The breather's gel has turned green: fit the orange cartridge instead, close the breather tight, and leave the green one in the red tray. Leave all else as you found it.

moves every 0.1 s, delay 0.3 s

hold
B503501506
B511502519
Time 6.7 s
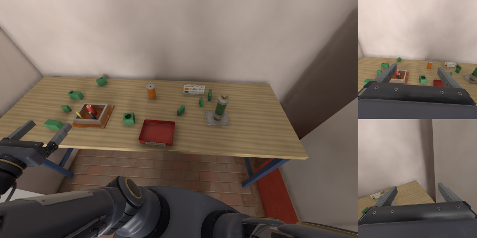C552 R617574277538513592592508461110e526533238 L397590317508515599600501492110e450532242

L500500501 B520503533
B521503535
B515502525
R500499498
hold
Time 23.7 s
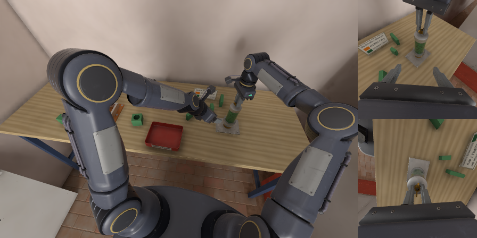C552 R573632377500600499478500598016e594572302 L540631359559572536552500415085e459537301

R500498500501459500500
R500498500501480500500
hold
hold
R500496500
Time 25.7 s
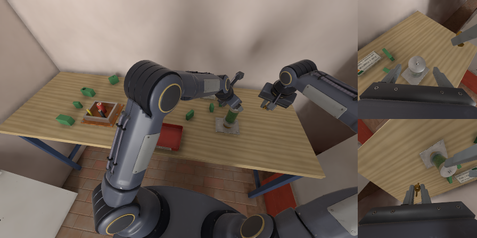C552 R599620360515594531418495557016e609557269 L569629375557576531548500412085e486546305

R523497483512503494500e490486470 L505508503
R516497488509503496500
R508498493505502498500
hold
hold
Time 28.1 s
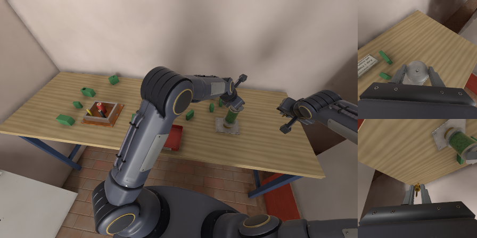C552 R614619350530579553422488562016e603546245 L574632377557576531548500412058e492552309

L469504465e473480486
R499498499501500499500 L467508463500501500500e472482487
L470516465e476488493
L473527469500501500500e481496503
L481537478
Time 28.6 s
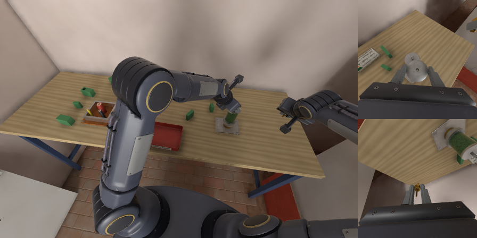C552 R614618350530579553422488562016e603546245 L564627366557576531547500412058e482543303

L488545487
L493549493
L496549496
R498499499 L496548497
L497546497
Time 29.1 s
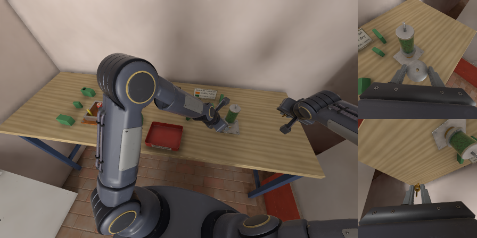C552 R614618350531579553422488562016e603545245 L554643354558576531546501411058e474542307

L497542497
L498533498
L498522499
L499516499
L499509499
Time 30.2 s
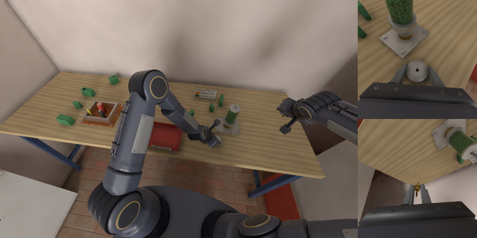C552 R614619350531579553422489562016e603545245 L552677352558576530546500411058e476566331

hold
hold
hold
hold
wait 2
L498492499
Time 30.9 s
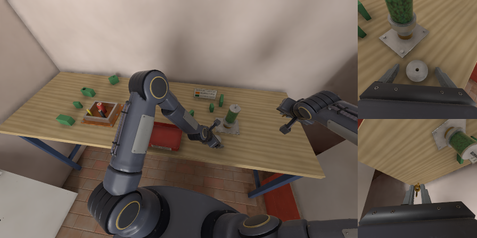C552 R614619350531579553422488562016e603545245 L552677352558576530546500411096e477566331

L496478498
L497464502
L502456509
L510454518499500501500
L517456525499499501500
L522459529
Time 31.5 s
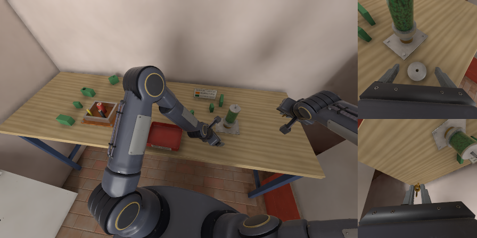C552 R614619350531579553422489562016e603545245 L552669352558576530546500411096e474559327

L522460531500499501500e521493480
L524468531e522502490
L527484529500499501500
L528500524
L523513516
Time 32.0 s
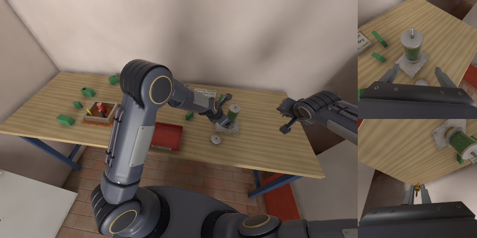C552 R614619350531579553422489562016e603545245 L560648364557577530547500412096e482549312

L517519511
L513518508500500499500
L509512505
L504506502
hold
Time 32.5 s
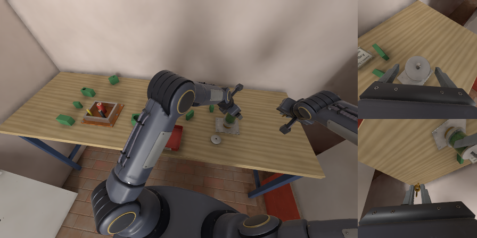C552 R614619350531579553422488562016e603545245 L574647378555578530548500412096e495558314

hold
L498498499500500500460
L498499499500500500460
L499499499500500500460
L499499499500500500465
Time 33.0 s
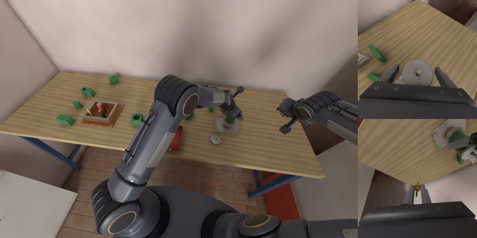C552 R614619350531579553422488562016e603545245 L577651379556578530547500412096e497562316

hold
hold
hold
hold
L499497500
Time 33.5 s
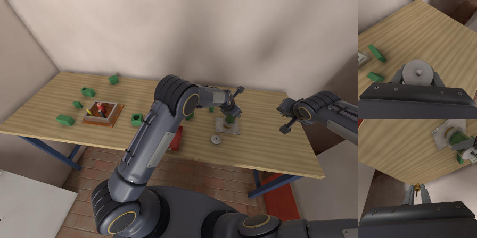C552 R614619350531579553422488562016e603545245 L577651379555578530547500412057e497562316

L499485500
L499470499
L499459498
L498457499
L499455499
L499454500
L499454499
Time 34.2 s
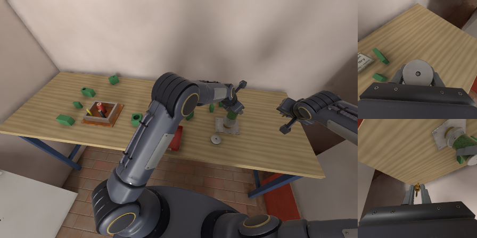C552 R614619350531579553422488562016e602545245 L577641379555578530548500412057e496557312

L496456498
L485465497500497500500
L473474494500495500500
L459488491500493500500
L449497489500491499500
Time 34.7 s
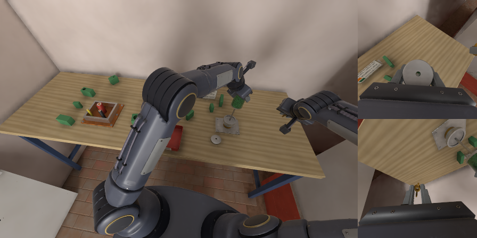C552 R614619350531579553422488562016e602545245 L576618379555578530548500412057e493550305

L445503488500490500500
L446506488500490501500
L445510488500490501500
L447513489500490500500
L448518489500490500500
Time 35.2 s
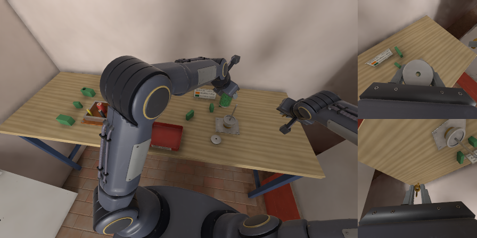C552 R614619350531579553422488562016e603545245 L558612375552577536558499418057e479538295

L448522489500491500500
L450524489500491500500
L452526489500491500500
L453528489500492501500
L453528490499492500500
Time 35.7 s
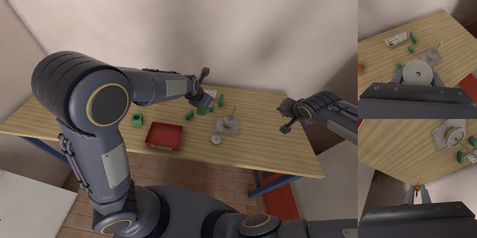C552 R614619350531579553422488562016e603545245 L527621369544577546573500432057e465532287

L454526490499492500500
L456525490500492500500
L465520491500493500500
L475515494500495500500
L487507497
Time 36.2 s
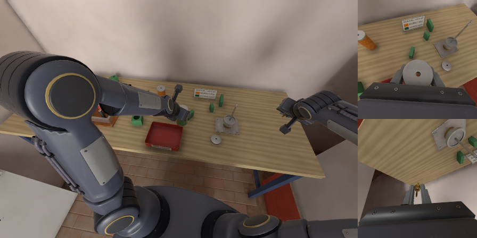C552 R614619350531579553422488562016e603545245 L505634364537577552582499443057e453532288

hold
hold
hold
hold
hold
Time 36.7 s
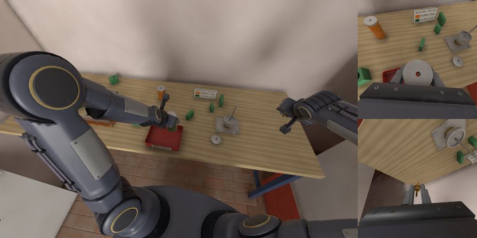C552 R614619350531579553422489562016e603545245 L491642361532577555587499450057e446533291

L500500499
hold
hold
hold
L489504500
L478510500
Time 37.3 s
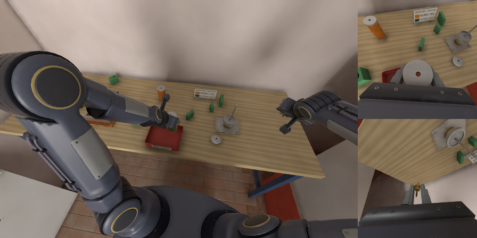C552 R614619350531579553422489562016e603545245 L492643361532577555587500450057e446533292

L475521499
L478531499
L487534499e494519535
L495530499e503518532
L499523499e504515526
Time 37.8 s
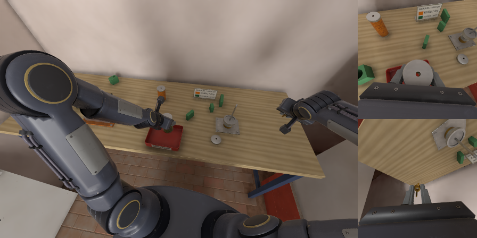C552 R614618350531579553422488562016e603545245 L485648362532577555587500450057e439536297

L499516499e502512518
L499511499e502509513
L499509499e502507510
Le501505505
hold
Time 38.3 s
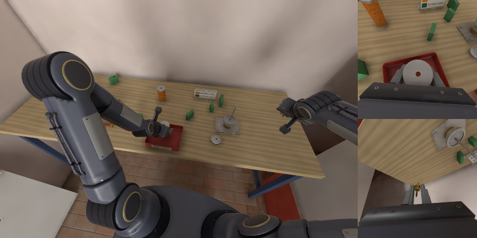C552 R614619350531579553422489562016e603545245 L482663362532577555586499450057e438545312

L499501498
hold
L499499499500500500500
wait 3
L500499499500500500538
hold
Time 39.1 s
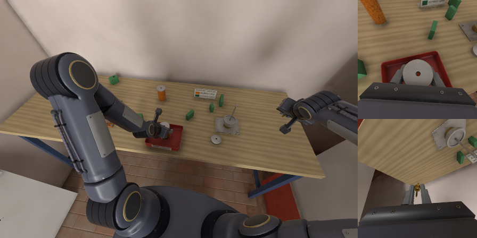C552 R614618350531579553422489562016e603545245 L482665362532577555586500450057e438546314

hold
hold
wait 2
L499499499
L496492494
L493481487e488487476
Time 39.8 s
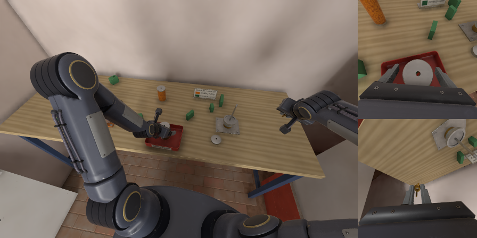C552 R614618350531579553422489562016e603545245 L482665362532577555586500450095e438546314

L489468482e485478458
L486460480500499500500e485474443
L486461496500498500500
L487469520500498500500
L489479540500497500500
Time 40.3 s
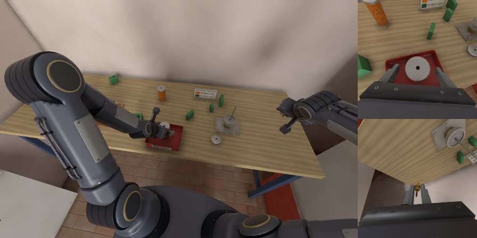C552 R614619350531579553422489562016e603545245 L479657358532577555586500450095e434541304

L491489548500496500500
L492493551501496500500
L492494551501497500500
L492494552500496500500
L493495551500496500500
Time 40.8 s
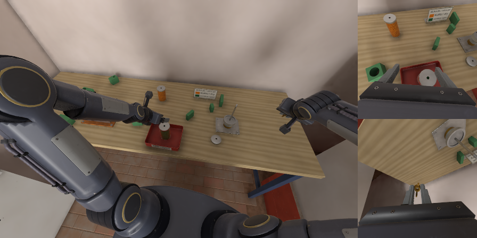C552 R614619350531579553422489562016e603546245 L473643370529577556589500454095e433537293

L493494551500496500500
L492494551500496501500
L492494551500497501500e511518529
L493495550499497500500e510521530
L494503548499496500500e511524532
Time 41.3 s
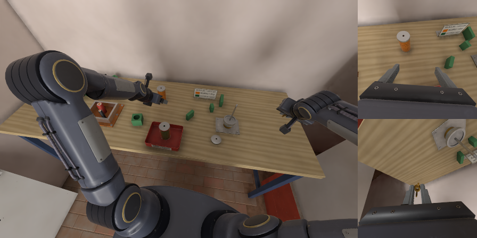C552 R614619350531579553422489562016e603545245 L469641398525578558592499460095e438542308

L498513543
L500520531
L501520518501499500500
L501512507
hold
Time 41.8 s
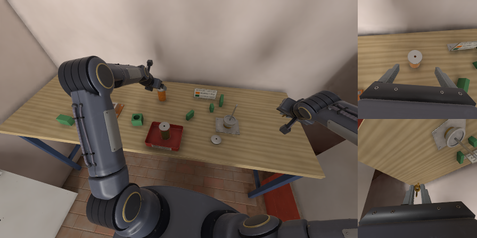C552 R614619350531579553422489562016e603545245 L466642424521579557594500465095e444554324

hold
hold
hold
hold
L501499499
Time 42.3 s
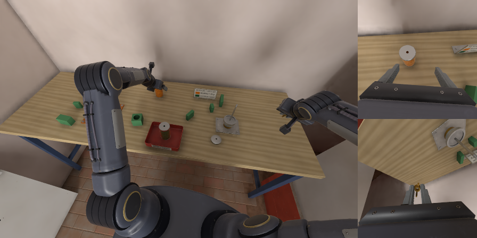C552 R614619350531579553422489562016e603545245 L467648429521579558594500466095e445559329

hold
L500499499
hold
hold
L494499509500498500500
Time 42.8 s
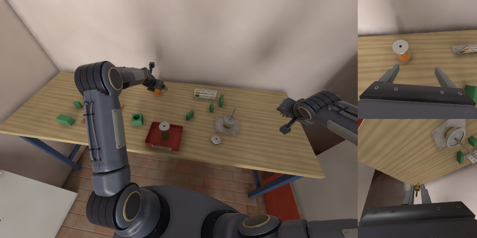C552 R614619350531579553422489562016e603545245 L467648429521579558594500466095e445559329

L488499520500496500500
L484500527500495500500
L483500529500494500500
L484504529500494500500
L487511528500495500500
L494519524
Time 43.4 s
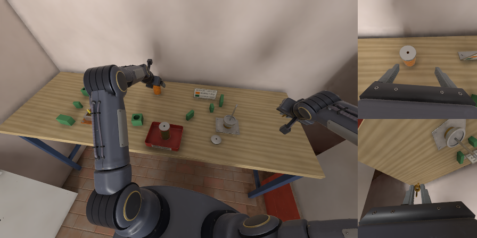C552 R614619350531579553422489562016e603545245 L462648438518579559596500472095e447564333

L500525518
L502526515
L503523514
L503519513
L503515510
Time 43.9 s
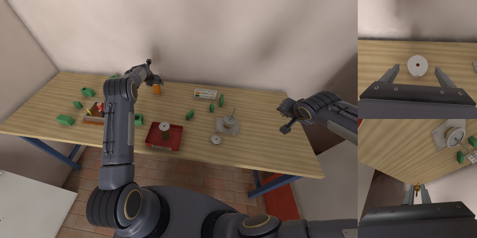C552 R614619350531579553422489562016e603545245 L458656450514579559597500477095e450580342

L501507505
hold
hold
L500499499
hold
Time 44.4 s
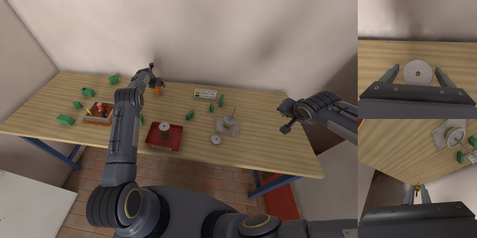C552 R614619350531579553422489562016e603545244 L460665457514579560597500477095e452594346

hold
L499499499500500500460
L499499498500500500460
L500499498500500500460
L500499499
L500499499500500500460
hold
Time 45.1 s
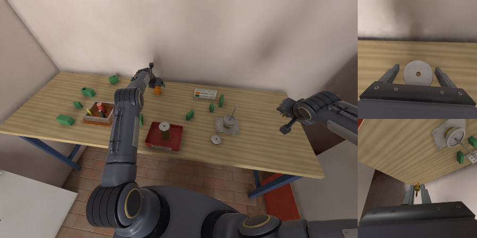C552 R614619350531579553422489562016e603545244 L460665457514579560597500477095e451595347

hold
hold
L500497498
L505487495500501500494
L512474492501502500500
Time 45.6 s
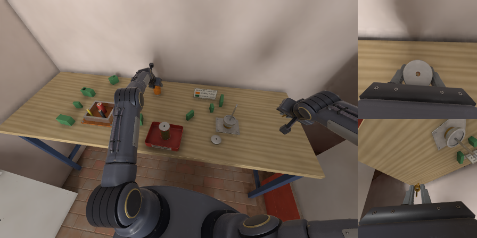C552 R614619350531579553422489562016e603545244 L460665457514579560597500477058e452595347

L519460487501504500500
L522454484500505500500
L525452482500505500500
L528455481500506500500
L532459478500507500500
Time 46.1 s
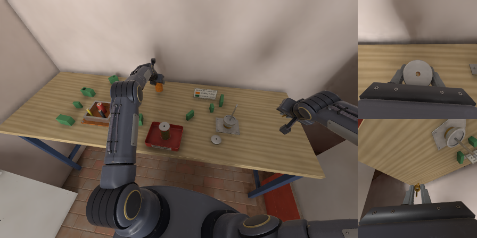C552 R614619350531579553422489562016e603545244 L466654453517579560596500473058e453585344

L535464476500508500500
L539469474500509500500e506476483
L541476472499509500500e506480485
L543481470499510500500
L544484470500510500500
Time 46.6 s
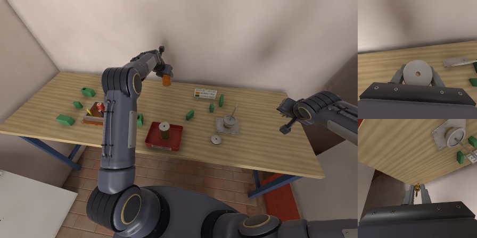C552 R614619350531579553422489562016e603545245 L483632442524579557592501461058e457566334

L546487469500511499500
L545489469500511499500
L546489468500511500500
L544488470500510500500
L544488470500510500500
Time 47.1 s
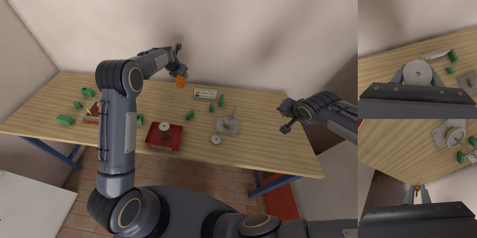C552 R614619350531579553422489562016e603545245 L506624426534579551583500445058e461555326

L544489469500511500500
L545488468500511500500
L543488469500510499500
L545488468500510499500
L544489469500511500500e513501497
